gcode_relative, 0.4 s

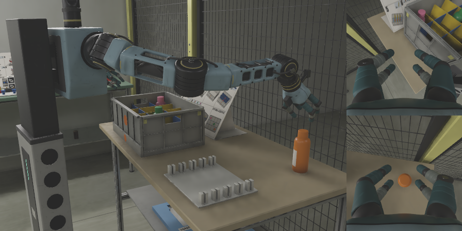R 635 -561 210, 63 0 -78, 0 -100 0, 50, tips 19 -33 131, 19 33 131, -19 33 131, -19 -33 131. L 422 419 204, 55 -54 -64, -70 -71 0, 40, tips 19 28 131, 19 -28 131, -19 -28 131, -19 28 131. Base. Camera -385 -1209 525, 56 78 -27, 81 -59 -2

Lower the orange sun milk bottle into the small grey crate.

T1 G91 G1 X3.9 Y-0.1 Z-23.7 A-0.5 B-0.3 C0.0 S50.0
T2 G91 G1 X0.0 Y0.0 Z0.0 A0.0 B0.0 C0.0 S40.1
